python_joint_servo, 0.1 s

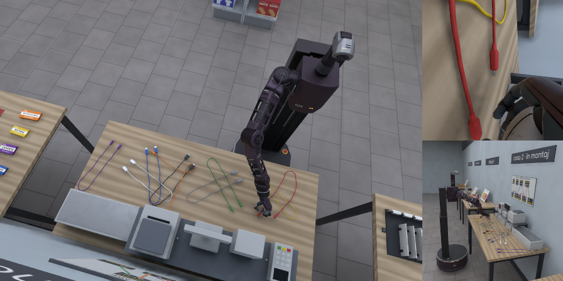R joints 69 17 -130 62 158 28 -105, 618 -75 822, 65 -30 -69, 42 91 0, 16, tips 14 20 90, 14 59 91, 5 37 62, -8 34 55, -18 33 50. Torso joints 772. Base. Camera 914 -365 2210, -43 -4 -90, -22 97 6
arm.servo_j([1.197, 0.289, -2.272, 1.082, 2.749, 0.494, -1.832])
arm.gripper.move(0.016)
arm.move_thumb(0.014, 0.020, 0.090)
arm.move_index(0.014, 0.059, 0.091)
arm.move_middle(0.005, 0.037, 0.062)
arm.move_ring(-0.008, 0.034, 0.055)
arm.move_little(-0.018, 0.033, 0.050)
torso.move(0.772)
base.move(0.000, 0.000, 0.000)

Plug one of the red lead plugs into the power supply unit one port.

arm.servo_j([1.125, 0.274, -2.212, 0.988, 2.678, 0.452, -1.818])
arm.move_thumb(0.015, 0.019, 0.090)
arm.move_little(-0.017, 0.033, 0.049)
